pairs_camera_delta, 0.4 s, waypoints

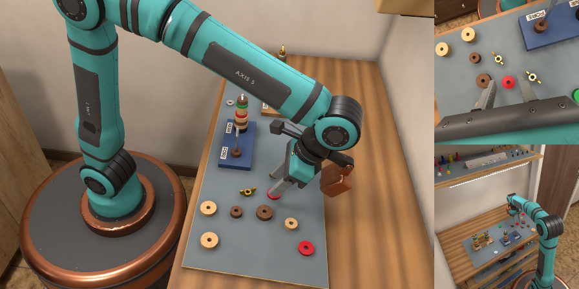R 138 89 836, -42 58 70, 21 -69 69, 45. Camera 712, 0 -71 -71

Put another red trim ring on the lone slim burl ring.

position x=+0 y=+21 z=+22 rotation rx=-0.1 ry=+0.0 rz=+0.0
